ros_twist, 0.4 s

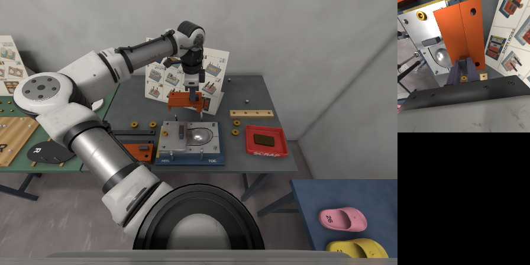R 731 24 176, 0 0 -100, 100 0 0, 16. Base. Head 0 54. Camera 243 0 610, 58 0 -81, 0 -100 0

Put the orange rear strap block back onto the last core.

twist: {linear: {x: -0.130, y: -0.146, z: -0.004}, angular: {x: 0.00, y: 0.00, z: 0.00}}
gripper: {position: 0.000}
cmd_vel: {linear: {x: 0.000, y: 0.000}, angular: {z: 0.000}}
head: {pan: 0.00, tilt: 0.00}
